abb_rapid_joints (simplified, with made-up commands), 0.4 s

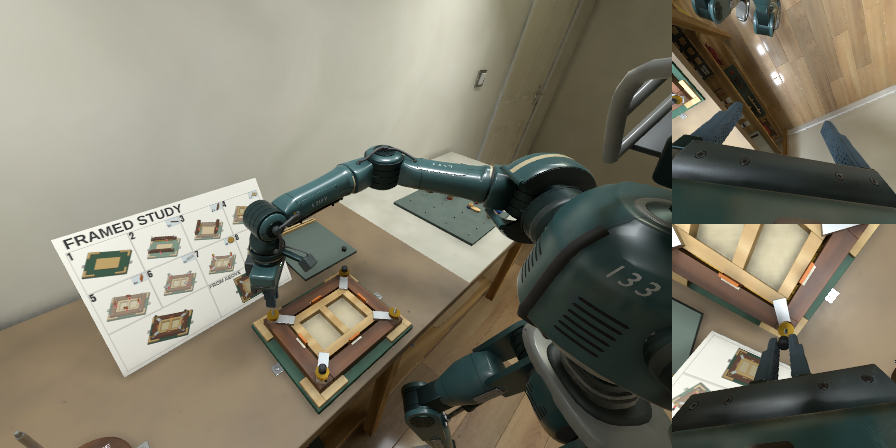R joints 90 24 -97 65 -88 84 -134, 578 -156 911, 0 -1 -100, 8 100 -1, 15. L joints -19 123 28 124 120 -78 44, 348 290 1056, 0 0 -100, 0 100 0, 110. Torso joints 381. Base. Camera 482 296 1432, -6 -82 -57, -100 3 6
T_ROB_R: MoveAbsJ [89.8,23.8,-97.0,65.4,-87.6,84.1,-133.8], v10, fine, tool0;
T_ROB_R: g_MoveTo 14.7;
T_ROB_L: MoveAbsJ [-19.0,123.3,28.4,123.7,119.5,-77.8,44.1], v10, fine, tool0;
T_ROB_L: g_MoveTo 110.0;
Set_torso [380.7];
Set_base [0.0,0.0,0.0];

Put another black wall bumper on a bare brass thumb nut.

T_ROB_R: MoveAbsJ [88.2,23.4,-97.4,64.9,-88.4,82.5,-133.8], v50, fine, tool0;
T_ROB_R: g_MoveTo 7.0;
T_ROB_L: MoveAbsJ [-19.0,123.2,28.4,123.7,119.5,-77.8,44.1], v10, fine, tool0;
Set_base [0.1,0.0,0.0];
